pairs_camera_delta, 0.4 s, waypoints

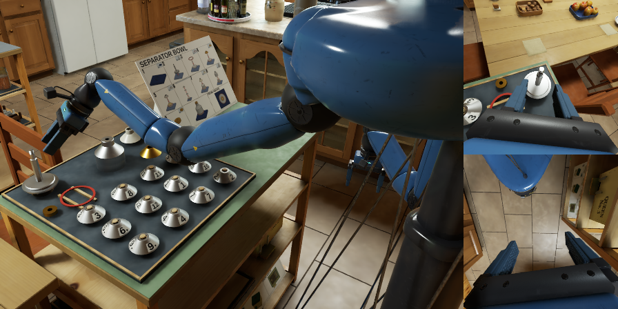R 470 108 1401, -2 86 51, -93 -20 31, 94. L -501 -27 1075, -65 76 10, -44 -48 76, 50. Base. Camera 1579, 2 -85 -53

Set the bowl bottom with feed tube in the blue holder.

R: position x=+0 y=+0 z=+0 | L: position x=-44 y=+54 z=+4 | base forward=+0 left=+0 turn_left=+0.0
